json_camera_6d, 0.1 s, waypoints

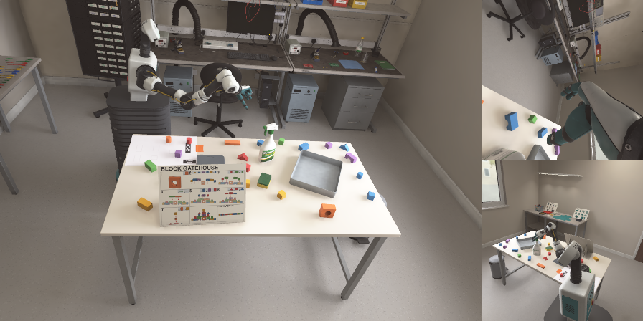R 39 -350 1896, 50 67 55, 15 -69 70, 87, tips 15 -4 124, 24 98 125, 6 98 125, -10 40 66, -22 39 60. Base. Camera 1256, 10 -77 -63
{"arm": {"position": [0.039, -0.350, 1.896], "rotation": [-0.854, 0.267, 0.447, 0.152, -0.694, 0.704], "gripper": 0.087, "thumb": [0.015, -0.004, 0.124], "index": [0.024, 0.098, 0.125], "middle": [0.006, 0.098, 0.125], "ring": [-0.010, 0.040, 0.066], "little": [-0.022, 0.039, 0.060]}, "base": [0.000, 0.000, 0.000]}

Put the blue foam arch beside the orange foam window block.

{"arm": {"position": [0.038, -0.349, 1.895], "rotation": [-0.853, 0.268, 0.448, 0.152, -0.694, 0.704], "gripper": 0.088, "thumb": [0.015, -0.005, 0.124], "index": [0.024, 0.098, 0.125], "middle": [0.006, 0.098, 0.125], "ring": [-0.010, 0.040, 0.065], "little": [-0.021, 0.039, 0.060]}, "base": [0.029, 0.000, -0.024]}
